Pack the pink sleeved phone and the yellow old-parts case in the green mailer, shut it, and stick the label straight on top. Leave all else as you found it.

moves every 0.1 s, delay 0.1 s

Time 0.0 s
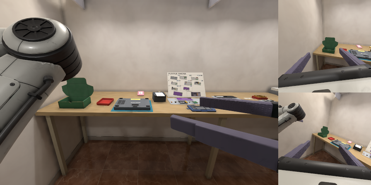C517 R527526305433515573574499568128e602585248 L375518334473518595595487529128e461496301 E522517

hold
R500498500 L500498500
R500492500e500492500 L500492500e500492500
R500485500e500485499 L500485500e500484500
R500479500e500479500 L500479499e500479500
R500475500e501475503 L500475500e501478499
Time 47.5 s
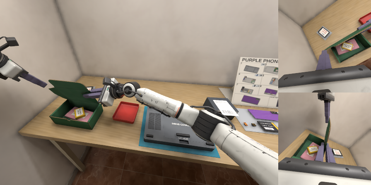C538 R429587358408531524513466593008e555573303 L381575365509587549585519450000e384553267 E492538

L503528520
L500527501
L498521485
L497515477502500500500e484525475
L499514475502500500500
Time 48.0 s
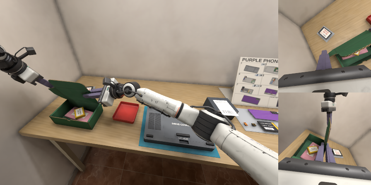C538 R429587358408531524513466593008e555573302 L382586371507586550585521451000e387557268 E492538

L501515476504500499500
L504514479506500499500
L510512483508500499500
L514510486508500498500
L517509489507500498500
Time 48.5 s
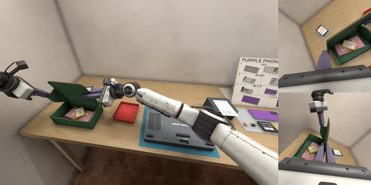C538 R430588357408532524512466593008e555573302 L384592359508580559585526454000e379569251 E492538

L516507492507501498500
L511504496504501499500
hold
hold
hold
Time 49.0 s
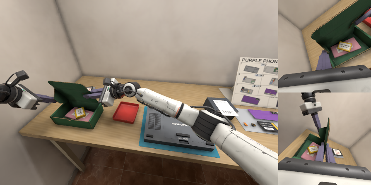C538 R430588358408532524512466593008e555573302 L390595356509574566585529456000e377573242 E492538

R499502497506501499497 L501503500
R499504494511501498500 L501506499
R498507492514501498500 L500509496
R498508490516500498500 L499510495
R498509490516500497500 L500511495
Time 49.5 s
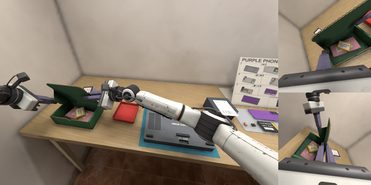C538 R429589355409530529513454588008e558574302 L390597355509574566585528456000e376574241 E492538

R498509490516500497497 L499508494
R498509492515500498500 L494497487
R498508494512500498500 L489482480
R499508495510500498500 L488468473e487485479
R499507495509500499500 L490461470
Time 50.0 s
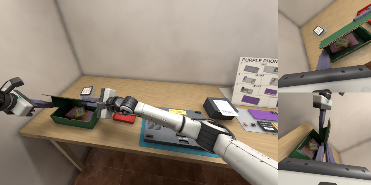C538 R429592350410524537510430571008e558582297 L387597349509574566585528456000e373572234 E492538

R499507496508500499500 L497456473499501500500
R500506497507500499500 L508455479499504500500
R500505498505500499500 L525466490498509499500
R500503500503500500500 L541480501496515498500
R500502501 L549492509495518498500
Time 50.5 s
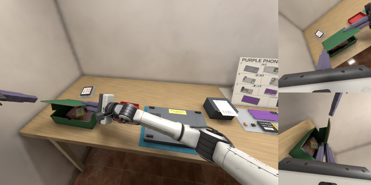C538 R428595348411521540508421560008e558588294 L390575337514575565582528450000e369563230 E492538

L551498510496518499500
R501502501500500500500 L552501506497515499500
L552504501497511499500
L543511492e509511510
L529518484
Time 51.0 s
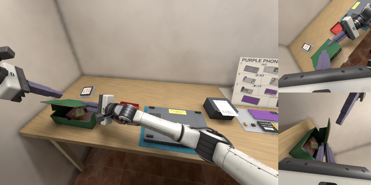C538 R428595348411521540508420559008e558588293 L418574340533579552565522427000e376565248 E492538

L513522480
L502523481
L499526486
R501499503 L499530491
L500531498
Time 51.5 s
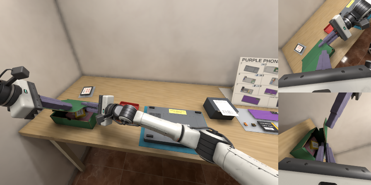C538 R428596348411521539507419559008e558588293 L425584331533578553564522427000e374571238 E492538

L501531505498501500500
L501526511
L502520514
L501513510
hold
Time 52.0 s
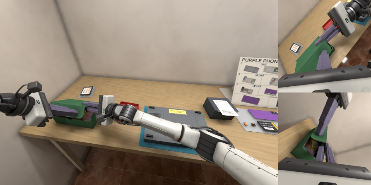C538 R429597349411522540507419558008e558588293 L426596335534578553564522426000e376575237 E492538

L499507502
hold
L499507501
hold
L499507501
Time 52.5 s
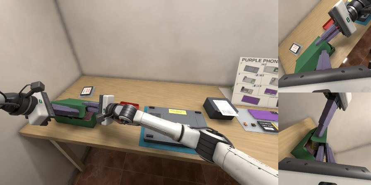C538 R429597349411522541507419559008e558588293 L426596336534578553564522426000e376575238 E492538

R498497498501500502500 L498509503498501501500
R498499496504500501500 L497511505498503501500
R498502494507499501500 L497513504
R498504493509498500500e498513488 L497516501
R498506492510498499500e497515485 L497518499
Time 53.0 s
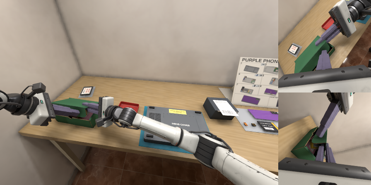C538 R428598348412519543507414551008e557591291 L426599336536578551561521424000e377576238 E492538

R498507492511499499500e497515485 L497518499
R498506493510499500500e497513487 L497517500
R498506493508498500500e498510489 L497515499
R498504494506498500500 L497511497
R498503495504499500500 L497506493
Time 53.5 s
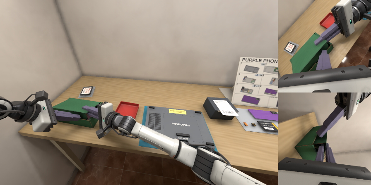C538 R428602347412513546503406533008e555598283 L425605334536579551561521424000e376577234 E492538

L496501489
R500502498501499500500 L495495486500500500500
Re500501498 L496494489
Le499500496
L499499500
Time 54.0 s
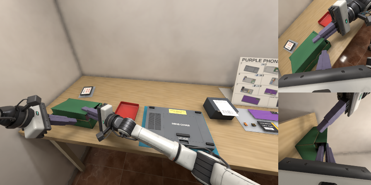C538 R428602346412511546503405530008e554600281 L424605329535579551561521424000e373575228 E492538

hold
hold
hold
L495487502
L489474505
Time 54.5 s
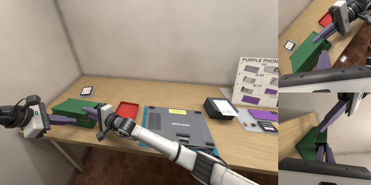C538 R428602346412511546503405529008e554600281 L423604329536579550561521424000e374575229 E492538

L486468514
L487471524
L491485533
R501502500499500499516 L496500534
R501501500 L498511522
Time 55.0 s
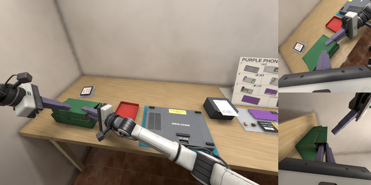C538 R428602346412511545503405530008e554600281 L417592342536579550561520424000e377572243 E492538

R501499500 L498514507
R500497500500500500500 L499510499
R500494500e498502496
Re497503496
R501498498
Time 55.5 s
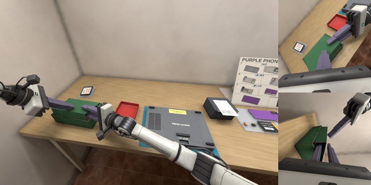C538 R428601346412512545503405530024e554600280 L417596344536579550561521424000e377573243 E492538

R508497495
R517496491e513509488
R522496489e516512483
R524497488e518512482
R524496488
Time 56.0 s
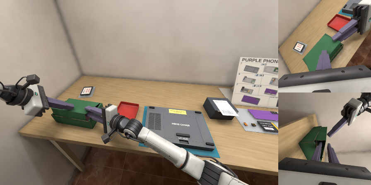C538 R435600341412512545503405530024e558604275 L417596344535579551561521424000e377573243 E492538

R524497488 L500502500
R520498489 L499510497
R516499491 L499518495
R509499496 L499520495
L499517496
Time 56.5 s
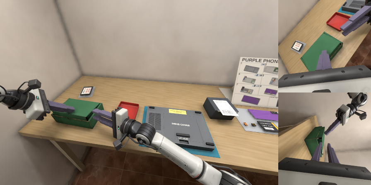C538 R446598336412512545503405530024e569607269 L417600343535579551562521424000e377574241 E492538

L499515497
R499501500 L499513497
L500509498
hold
hold
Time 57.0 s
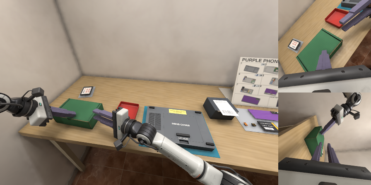C538 R446598336412511545503405530024e570607269 L416607342535579551562521424000e377576237 E492538

hold
R511496510499502499528 L498489499
R524492521499505498500 L495478497500499499529
R534489530498507497500 L488473499500495496500e496493499
R540489535498508496500 L483477499499491493500e496495496
R544491536498509496500 L480482500499489491500e495496492
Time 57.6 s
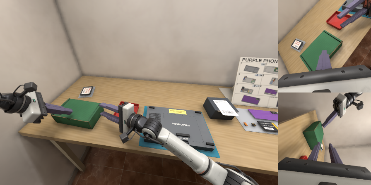C538 R455596344415515551502405531048e573606270 L414599341536578552564520426000e375574237 E492538

R546493534497510496500 L478487500499487490500
R548493531497510496500 L478489501499487490500
R549494529498510495500 L481490501499488490500
R551496526498510495500 L484492501499490492500
R552498523497510496500 L489495501500493495500
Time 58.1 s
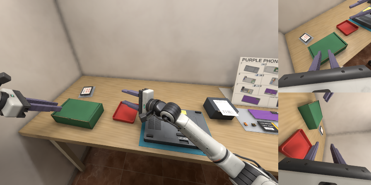C538 R481591362427524564500407536052e584601273 L402592341537572558582504442029e373572232 E492538

R554499518497510496500 L494497501500496498500
R555500515497511495500
R556499511497511495500 L500500499500500500500
R557499508497511495500
R557499504498511495500 L500500500
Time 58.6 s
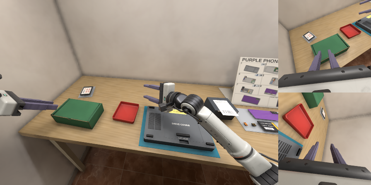C538 R511590371443534575500409541052e598596271 L399590341537571561586500448029e372572231 E492538

R557500500498510495500
R556501496497510495500
R556500492497510495500
R555500489497510495500
R555500486497510496500
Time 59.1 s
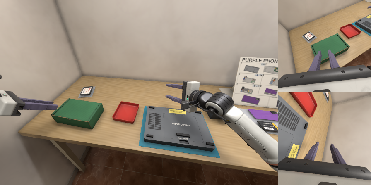C538 R542590371462542582500411545052e613589261 L399590341537571561586500448029e372572231 E492538

R554501483497510496500
R553501480498510496500e523480467
R552500478498509496500e520481463
R551500476498509496500e514484462
R550501474497509496500e507493460
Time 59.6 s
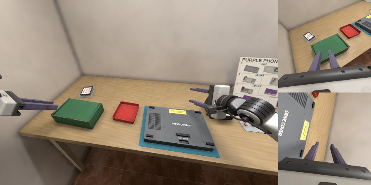C538 R571590361480548585502413549052e627577244 L399590341537571561585500448029e372572231 E492538

R550502472497508496500e499503458
R549504470498508496500e493509457
R549505469498509496500
R547506468498509496500
R544507469498508496500
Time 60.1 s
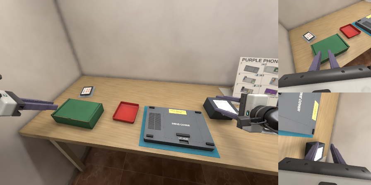C538 R598591346496552585503415552052e627578221 L399590341537571561585500448029e372572231 E492538

R536509474498506497500
R526510481498504498500
R514507490499503499500
hold
hold
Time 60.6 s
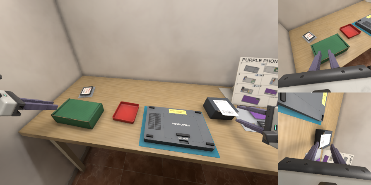C538 R614595334507554584504416554052e621580206 L399590341537571561585500448029e372572231 E492538

hold
R501505508
R501510516
R502513519
R502512518
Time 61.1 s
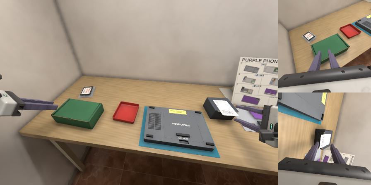C538 R615597337507555584504416554052e622581209 L399590341537571561586500448029e372572231 E492538

R501511517
R501510515
R501506509
hold
hold
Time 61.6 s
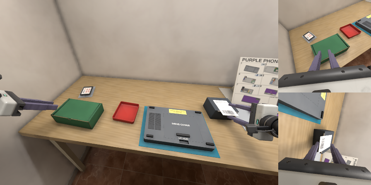C538 R615603345507554584504416554052e623581217 L399590341537571561586500448029e372572231 E492538

R500500499500500500460
R500500500500500500460
R500500500500500500460
R500500500500500500460
R500500500500500500475
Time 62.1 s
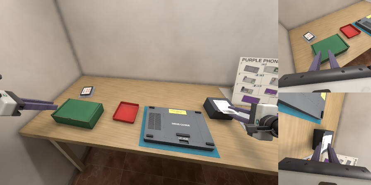C538 R615602345507554584504416554014e623581217 L399590341537571561586500448029e372572231 E492538

hold
hold
hold
R499497501
R500491503
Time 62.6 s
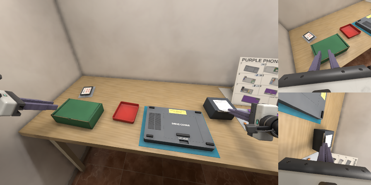C538 R616602345507554584504416554000e623582216 L399590341537571561586500448029e372572231 E492538

R500483507
R500478510
R501477510
R502475510
R501474510
